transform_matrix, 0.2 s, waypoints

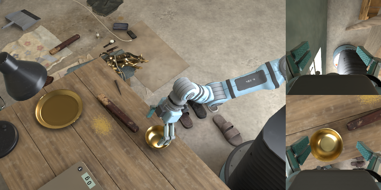R 522 -401 822, 42 -11 -90, -28 -96 -1, 120. L 548 269 766, 0 4 -100, 9 -100 -4, 120. Camera 898 -8 1796, -37 -46 -81, -78 63 0
right matrix: 0.863 -0.279 0.421 0.522 -0.256 -0.960 -0.111 -0.401 0.435 -0.012 -0.900 0.822; gripper: 0.120
left matrix: 0.996 0.091 -0.004 0.548 0.091 -0.995 0.038 0.269 -0.001 -0.039 -0.999 0.766; gripper: 0.120

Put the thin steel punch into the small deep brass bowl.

right matrix: 0.770 -0.496 0.400 0.514 -0.461 -0.867 -0.187 -0.454 0.440 -0.040 -0.897 0.823
left matrix: 0.996 0.091 -0.004 0.548 0.091 -0.995 0.039 0.268 -0.001 -0.040 -0.999 0.766
